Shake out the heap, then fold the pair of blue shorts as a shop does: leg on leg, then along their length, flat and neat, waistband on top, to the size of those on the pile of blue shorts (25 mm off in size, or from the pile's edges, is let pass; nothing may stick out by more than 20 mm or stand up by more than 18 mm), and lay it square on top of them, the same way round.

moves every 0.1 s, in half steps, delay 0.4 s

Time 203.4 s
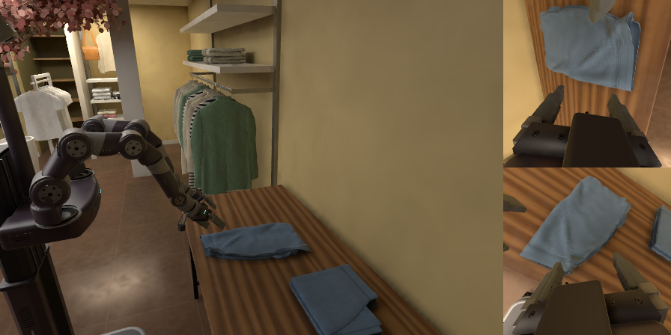C521 R456677532556577531577465447094e393572495 L444682568563577510423564494084e375576559

R519522515481480481500 L522512504500492491500
R517524511481480481500 L518514504500492491500
R514526509478480480500 L513516504500492491504
R511530508476480481500 L512522505501492493500
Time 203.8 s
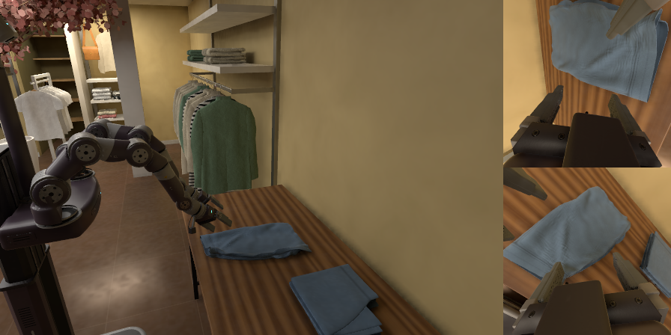C521 R463682538561572532579449466094e396581499 L452685570568572513428569489087e377582559

R511530508475482482500 L512526505501490493500
R509532504476482483500 L509530504501490493500
R508532503474482484500 L506532503502492495503
R505534502474484484500 L503536505501492497500
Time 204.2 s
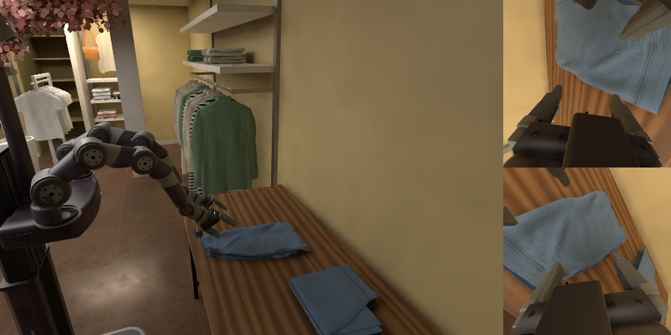C521 R467688541566568531574434487094e398589502 L456688571571568517434573484091e379589558

R503532501475484486500 L503532505501490497500
R500520500484490490500 L499520503501494497500
hold
hold
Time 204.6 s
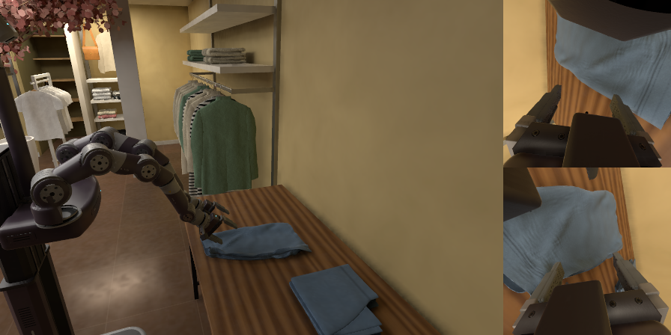C521 R469695542570566527566425510094e399597504 L459695572572565522437576481094e380598557

R497498499500500500500
R499498498
R499500498 L500500500
R499510498 L497512499
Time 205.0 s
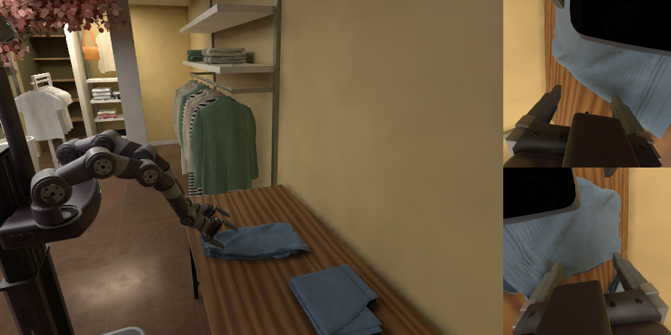C521 R470699542572564525561423521094e399603506 L459699573572564525439576479094e380603556

R497522499 L497522499
R497524499 L497526499
R497520499 L497514499
R498512501 L497500499
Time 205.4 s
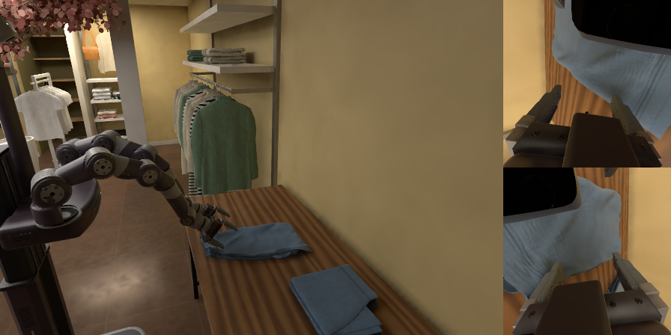C521 R470700542572564525561423521094e399603506 L459700573572564525439577479094e381604556

R497506499
hold
L497500499
R497500499
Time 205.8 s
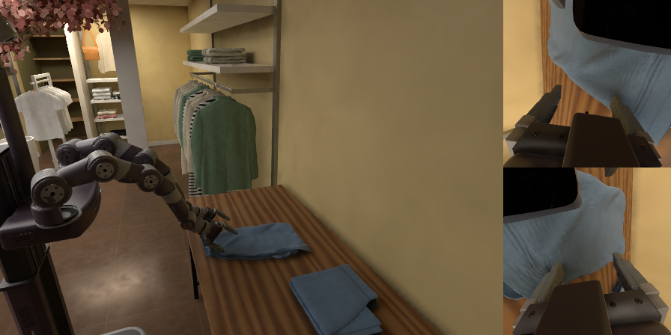C521 R470705542572564525561423521094e399608506 L459704573572565525439576479094e380608556

R497502499 L498500501
L498500501
R499500498 L497500499
L497500499
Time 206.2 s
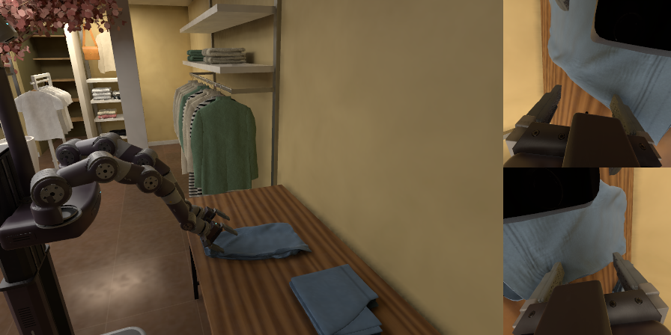C521 R470706542572564525561423521094e398609506 L459704573572565525439576479094e380608556

hold
R498498501
hold
hold
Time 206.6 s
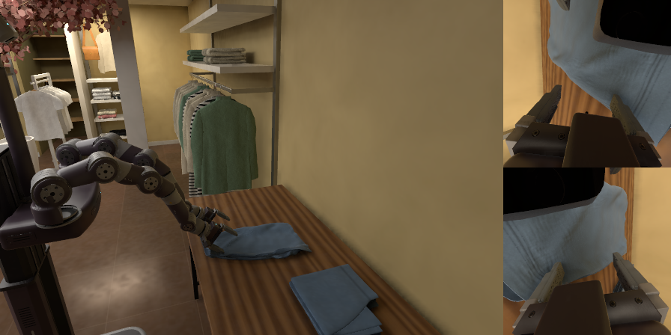C521 R470706542572564525561423521094e398610506 L459705573572565525439576479094e380609556

L497506499
R497502499 L497514499
L497512499
R499502498
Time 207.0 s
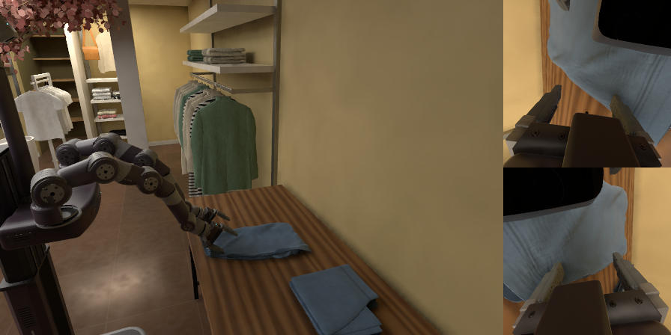C521 R470707542572564525561423521094e398610506 L459705573572564525439576479094e380609556

R499502498 L497500499
hold
hold
R497500499
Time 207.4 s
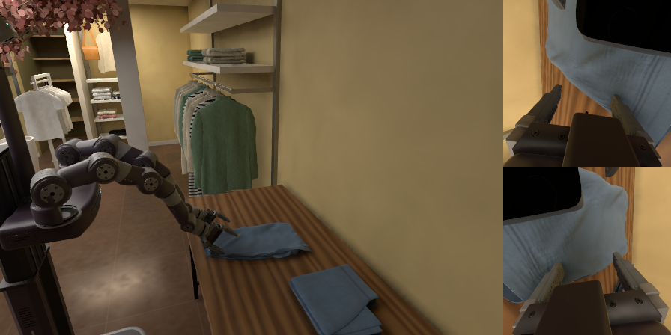C521 R470707542572564525561423521094e398611506 L459707573572564525439577479093e380611556

R497502499
hold
hold
hold
R495500498 L493502499
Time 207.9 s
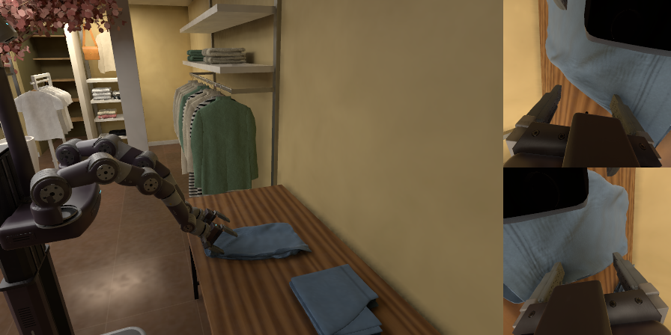C521 R469708542572564525561423521094e398611506 L459707573572564525439576479094e380611556

R489500497 L487502498
R481500494 L481502494
R476500492 L476500492
R473502491 L473500491
R475502491 L474500493
R483500493 L481502494
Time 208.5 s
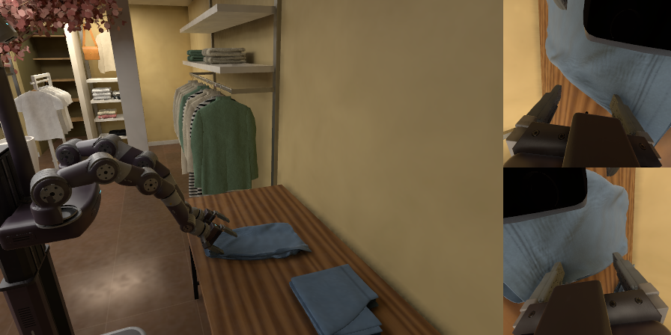C521 R469708542572564525561423521094e398611506 L458707573572564525439577479093e380611556

hold
hold
hold
hold
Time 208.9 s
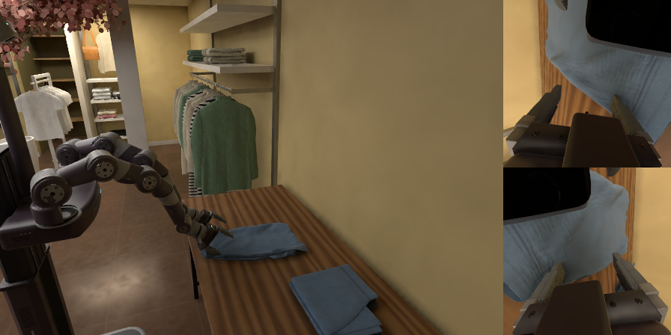C521 R465708540573564525560423521093e397609506 L454707571572564525439577479093e380609555

R489502497 L490500498
R479502495 L481500494
R468500490 L470502491
R461500486 L462500488
R457502486 L457500486
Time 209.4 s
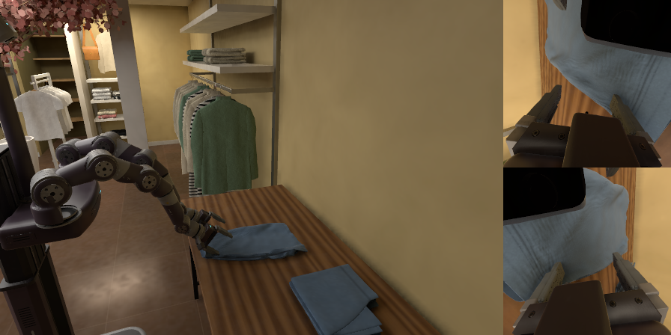C521 R464708540573564525561423521093e397609506 L453707571572564525439577479093e379608554

R456502485 L456500485
R456502485 L456502485
R457502486 L457502486
R462502488 L462500488
